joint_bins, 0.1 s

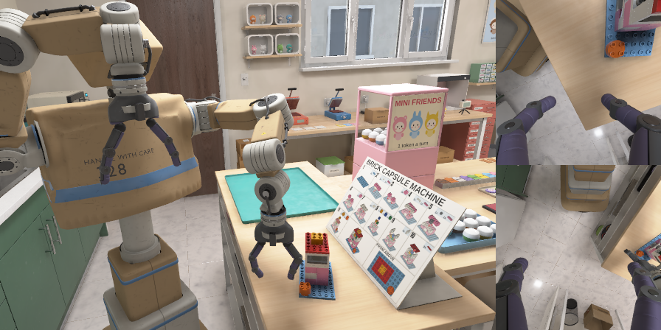R joints 148 -8 -113 71 -85 63 70, 342 -56 419, 0 0 -100, 0 100 0, 126, tips 0 -74 146, 0 74 147. L joints 100 13 -115 73 -71 15 14, 460 190 110, 0 1 -100, 73 69 1, 59, tips 0 38 146, 0 -37 147. Torso joints 543. Base. Camera 967 -250 629, -76 56 -33, 60 80 -4

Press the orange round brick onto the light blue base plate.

128 128 128 128 128 128 128 255 128 128 128 128 128 128 128 125 129 126 127 129 129 122 128 128 128 128 128 128 128 128 128 128
